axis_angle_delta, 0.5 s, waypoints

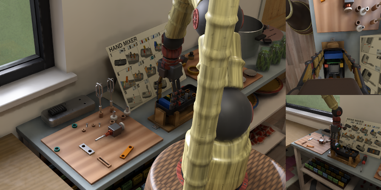R 505 -431 118, 0 0 -100, 100 -8 0, 73. Base. Camera -300 695 1038, 53 -64 -55, -75 -66 5

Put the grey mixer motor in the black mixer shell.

position: 1.4 3.3 2.3; rotation: 0.00 0.00 -1.00 13.7
base: 0.0 0.0 0.0
